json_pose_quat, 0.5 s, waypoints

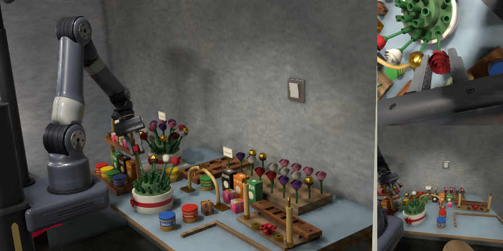R 350 38 1012, -1 -43 -90, -80 54 -25, 27. Base. Camera -514 -1550 1557, 56 79 -25, 81 -59 -7
{"arm": {"position": [0.350, 0.038, 1.012], "rotation": [0.103, 0.439, -0.871, 0.198], "gripper": 0.027}, "base": [0.000, 0.000, 0.000]}

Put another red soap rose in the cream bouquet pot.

{"arm": {"position": [0.351, 0.039, 1.006], "rotation": [0.103, 0.440, -0.870, 0.197], "gripper": 0.023}}
